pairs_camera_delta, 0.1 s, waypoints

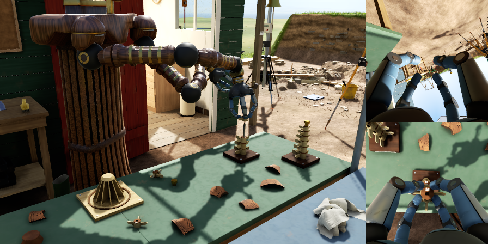R 334 -32 1709, 20 98 3, -97 19 14, 30, tips 0 -22 177, 22 0 178, 0 27 179, -26 -1 179. L 320 -246 2138, 73 54 41, -43 -10 90, 48, tips 0 34 179, 34 0 179, 0 -34 179, -34 0 179. Base. Camera 769, 0 -95 -33

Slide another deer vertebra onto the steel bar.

R: position x=+0 y=+12 z=+5 rotation rx=-0.8 ry=+0.2 rz=-0.6 grip=-15 thumb thumb_x=+0 thumb_y=+4 thumb_z=-2 index index_x=-7 index_y=+3 index_z=-3 middle middle_x=-5 middle_y=-15 middle_z=-7 ring ring_x=+14 ring_y=+6 ring_z=-7 | L: position x=+0 y=+0 z=+0 grip=-1 thumb thumb_x=+0 thumb_y=+0 thumb_z=+0 index index_x=+0 index_y=+0 index_z=+0 middle middle_x=+0 middle_y=+0 middle_z=+0 ring ring_x=+1 ring_y=+0 ring_z=+0 | base forward=+0 left=+0 turn_left=+0.0
